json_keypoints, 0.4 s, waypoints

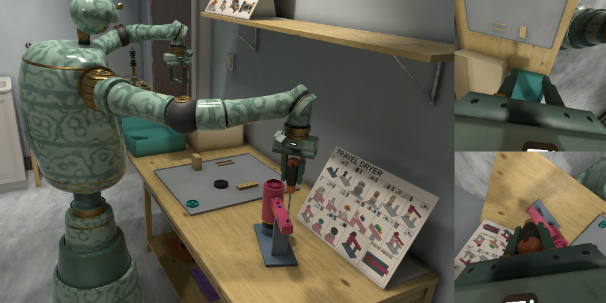R 456 -620 310, 0 1 -100, -66 75 1, 33. L 445 224 391, 0 -1 -100, -100 -1 0, 50. Base. Camera -168 -1437 792, 43 82 -38, 89 -45 3
{"right": {"points": [455.9, -620.5, 430.0, 473.1, -639.5, 309.9, 438.3, -599.9, 310.2]}, "left": {"points": [444.8, 225.2, 510.8, 409.5, 223.8, 390.9, 479.7, 224.3, 390.8]}, "base": [0.0, 0.0, 0.000]}

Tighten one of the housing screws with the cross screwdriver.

{"right": {"points": [456.5, -621.5, 435.1, 476.6, -630.2, 315.2, 437.9, -611.9, 315.1]}, "left": {"points": [445.3, 225.0, 510.7, 410.0, 223.6, 390.8, 480.2, 224.1, 390.7]}, "base": [-0.1, 0.1, 0.000]}
